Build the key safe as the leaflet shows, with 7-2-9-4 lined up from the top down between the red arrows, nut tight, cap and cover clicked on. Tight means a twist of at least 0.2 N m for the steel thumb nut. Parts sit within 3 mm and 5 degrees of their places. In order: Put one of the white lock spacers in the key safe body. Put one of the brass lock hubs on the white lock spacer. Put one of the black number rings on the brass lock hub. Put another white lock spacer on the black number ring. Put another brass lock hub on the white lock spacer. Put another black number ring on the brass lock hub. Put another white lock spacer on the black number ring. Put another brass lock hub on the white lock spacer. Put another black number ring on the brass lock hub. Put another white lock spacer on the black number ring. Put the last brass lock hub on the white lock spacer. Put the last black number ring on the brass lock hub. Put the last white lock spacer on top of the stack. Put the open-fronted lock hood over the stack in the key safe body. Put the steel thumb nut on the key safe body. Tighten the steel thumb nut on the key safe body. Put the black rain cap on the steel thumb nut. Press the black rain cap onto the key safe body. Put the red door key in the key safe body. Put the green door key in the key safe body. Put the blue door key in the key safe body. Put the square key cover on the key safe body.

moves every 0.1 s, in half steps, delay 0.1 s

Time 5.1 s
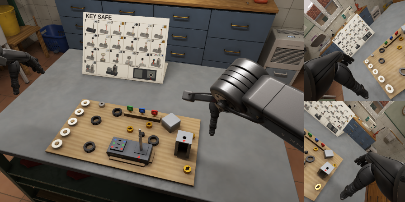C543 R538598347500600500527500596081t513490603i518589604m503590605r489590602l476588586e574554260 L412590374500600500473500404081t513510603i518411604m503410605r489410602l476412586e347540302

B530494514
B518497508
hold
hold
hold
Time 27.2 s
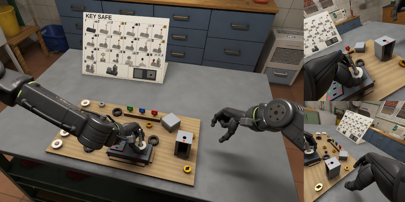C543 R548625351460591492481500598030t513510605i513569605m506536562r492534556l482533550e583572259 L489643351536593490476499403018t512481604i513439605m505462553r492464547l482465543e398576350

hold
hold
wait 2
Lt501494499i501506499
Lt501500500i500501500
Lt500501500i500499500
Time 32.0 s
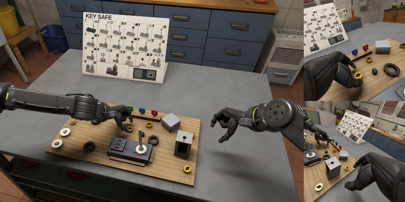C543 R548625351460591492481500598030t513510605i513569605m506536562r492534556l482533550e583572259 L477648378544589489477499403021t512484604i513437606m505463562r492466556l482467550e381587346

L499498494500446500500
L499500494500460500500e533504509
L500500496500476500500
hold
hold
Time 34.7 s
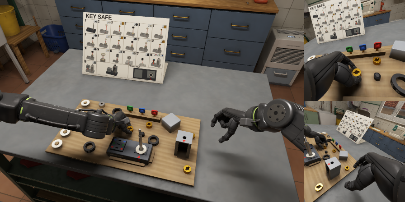C543 R548625351460591492481500598030t513510605i513569605m506536562r492534556l482533550e583572259 L477654377545589507515500401010t512476604i513445605m505463558r492466553l482467548e388594347

L501472494500512500500t502486496m500500497r500500498l500500498e494478503
L503458488500524500500r500500498l500500498e482472500
L508442477500542500500e474458499
L511432471500558500500m500500498r500500498l500500498e463446496
L515426464500568500500e469440495
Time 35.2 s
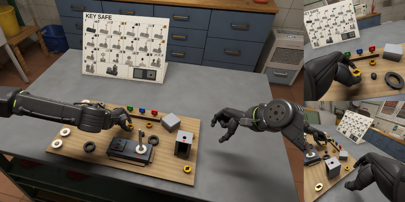C543 R548625351460591492481500598030t513510605i513569605m506536562r492534556l482533550e583572259 L479645374545589497495500400010t513476604i513445605m506463555r492466550l482466545e384586347

Re499498506 L516422462500576498500e473430493
L518420460500578498500m500499498r500499498l500499499e483420494
L518420460500580498500
L520418460500578500500
L522420462500578498500
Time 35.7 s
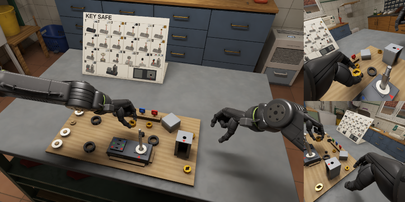C543 R548625351460591492481500598030t513510605i513569605m506536562r492534556l482533550e583571259 L482629365536589474443499418010t513476604i513445605m506462552r492466548l482465543e381570346

L524422461500578498500r499499499l500499499
L524428459500578498500
L524442455500580498500
L522460454498580498500
L520480458498574496500
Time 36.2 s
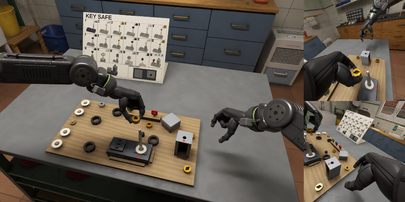C543 R548625351460591492481500598030t513510605i513569605m506536562r492534556l482533550e583571259 L487616357517590459408499461010t513476604i513445605m506462552r491465547l482464542e386571347

L518494462498564496500
L513504473498546498500
L506508483500528500500
L501506492500514500500
hold
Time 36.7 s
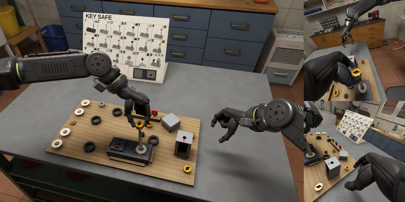C543 R548625351460591492481500598030t513510605i513569605m506536562r492534556l482533550e583571259 L490616352503589455400500492010t513476604i513445605m506462552r491465547l482464542e393577349

hold
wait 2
L496502496500496500500
L496504496500494502500
L496510496
L496518496500496502500
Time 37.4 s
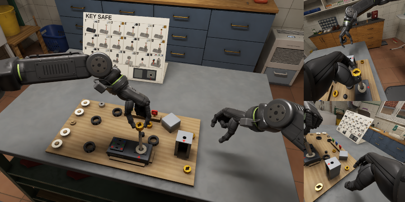C543 R548625351460591492481500598030t513510605i513569605m506536562r492534556l482533550e583571259 L489617351504589455400500491010t513476604i513445605m506462552r491465547l482464542e393577349

L498526498e500508500
L498532498e502512500
L498536498502498500500e502512500
L498538498e502516500
L498538498
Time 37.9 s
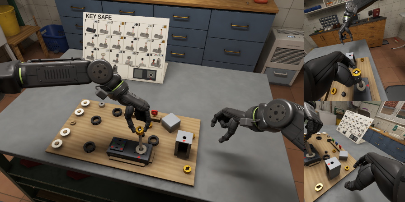C543 R548625351460591492481500598030t513510605i513569605m506536562r492534556l482533550e583571259 L489624351504589455401499489010t513476604i513445605m506462552r491465547l482464542e393579349

L498544498
L496556498
L498566498
L496570498
L498568498e512538499
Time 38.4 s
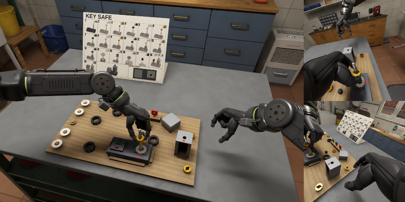C543 R548625351460591492481500598030t513510605i513569605m506536562r492534556l482533550e583571259 L489635351504589455401499489010t513476604i513445605m506462552r491465547l482464542e394586349

L498552498e510526499
L498534498
L498516498
hold
hold
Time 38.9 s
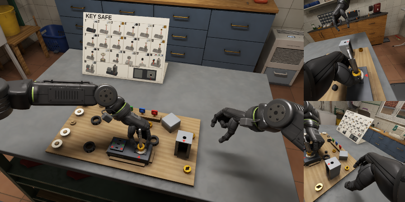C543 R548625351460591492481500598030t513510605i513569605m506536562r492534556l482533550e583571259 L489644351504589455401499489010t513476604i513445605m506462552r491465547l482464542e395590349

hold
Lt501490497i501510497r500499500
Lt500496499i500503499
Lt500501500i500499500r500501500
Lt500501500i500499500r500501500
Lt500502500i500499500
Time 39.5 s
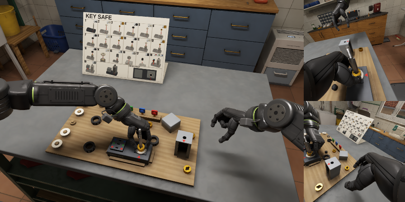C543 R548625351460591492481500598030t513510605i513569605m506536562r492534556l482533550e583571259 L489644351504589455401499489012t513477604i513443605m506462552r491464547l482464542e395590349

Lt500502500i500498500
Lt500506500i500494500m500501502r500500501l500501501
Lt500512500i500489500m500501505r500501503l501503502
Li500490500m500502506r500499504l500501503
Lm500501506r500501505l501502503
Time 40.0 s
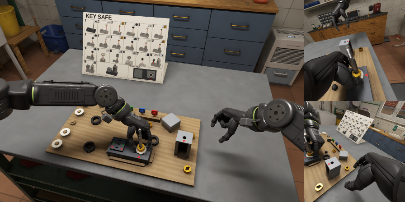C543 R548625351460591492481500598030t513510605i513569605m506536562r492534556l482533550e583571259 L489644351504589455401499489021t512483604i513437605m506463554r491465548l482466543e395590349

Lm500500505l500500505
Lr500500502
Lm500500502r500500502l500500503
hold
Lm500500501r500500502
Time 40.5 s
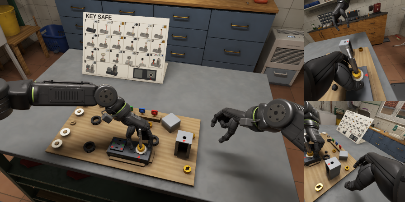C543 R548625351460591492481500598030t513510605i513569605m506536562r492534556l482533550e583571259 L489644351504589455401499489031t512491604i513431605m506464562r492466554l482467549e395590349

hold
L498496498
L498488498r500500501
L498474498
L498450498
L496428500
L491418509500496500500e488458501
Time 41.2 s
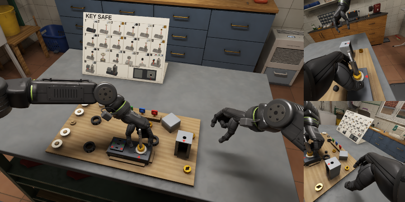C543 R548625351460591492481500598030t513510605i513569605m506536562r492534556l482533550e583571259 L489640351504589455401499489031t512491604i513431605m506463562r492466555l482467550e394588349

L480422524502490500500e482456500
L465448552504476500500e465462495
L450480579506464501500
L436512605508452501500
L429530618510448503500
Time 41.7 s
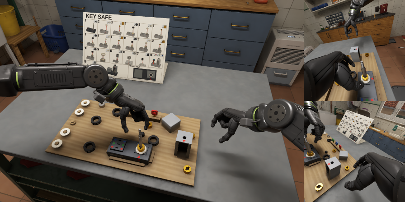C543 R548625351460591492481500598030t513510605i513569605m506536562r492534556l482533550e583571259 L484628361510591459403499475031t512491604i513431605m506463562r492466555l482467550e386580348

L426540626512444503500
L426544626513444505500e471500491
L428552622511444505500e483500496
L433556611511448507500
L445562592509458505500
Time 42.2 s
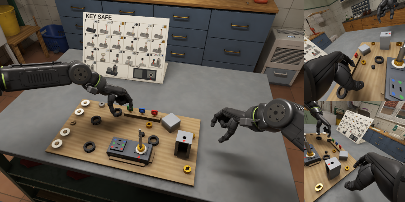C543 R548625351460591492481500598030t513510605i513569605m506536562r492534556l482533550e583572259 L470637387521593471421500439031t512491604i513431605m506463562r492466555l482467550e380580346

L457560571507468505500
L472550545504478504500
L484536526
L493518511502494502500
L496508502
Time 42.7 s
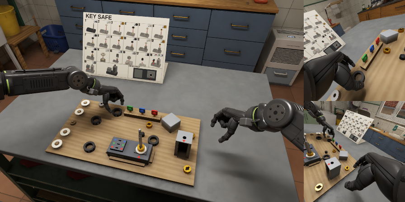C543 R548625351460591492481500598030t513510605i513569605m506536562r492534556l482533550e583572259 L463647400524595479434500425031t512491604i513431605m506463562r492466555l482467550e381583346

L498502498502498500500
hold
hold
hold
hold
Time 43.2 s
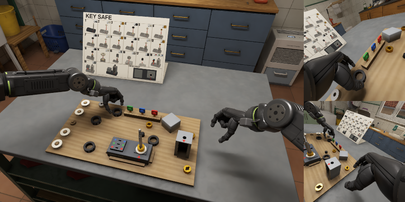C543 R548625351460591492481500598030t513510605i513569605m506536562r492534556l482533550e583572259 L462648400524595480435500424031t512491604i513431605m506463562r492466555l482467550e381584346

hold
hold
L500500496
hold
hold
L500498498
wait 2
L498504498
L498510498
L498518498
L500524498
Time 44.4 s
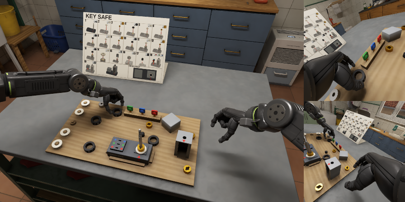C543 R548625351460591492481500598030t513510605i513569605m506536562r492534556l482533550e583572259 L463649400524595480435500424031t512491604i513431605m506463562r492466555l482467550e382584346

L500524498
L500518498
L498510498
L498504498
hold
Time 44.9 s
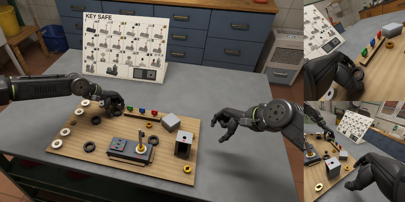C543 R548625351460591492481500598030t513510605i513569605m506536562r492534556l482533550e583572259 L463653401524595480435500424031t512491604i513431605m506463562r492466555l482467550e383587347

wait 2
Lt500494500i500506500
Lt500489500i500511500
Lt500495500i500505500
Lt500500501
Lt501496499i501505499
